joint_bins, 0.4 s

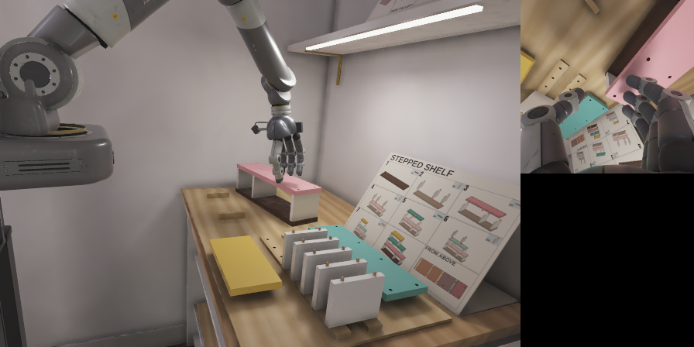R joints 5 40 21 96 -44 52 -15, 665 79 188, 12 -10 -99, 83 56 5, 66, tips 0 -51 176, 30 39 178, 0 38 178, -30 40 178. Torso joints 860. Base. Camera 122 -715 419, 48 84 -25, 88 -48 6

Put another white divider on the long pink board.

160 109 127 174 114 81 86 55 128 139 128 128 120 128 128 120 128 128 119 128 128 128 128 128
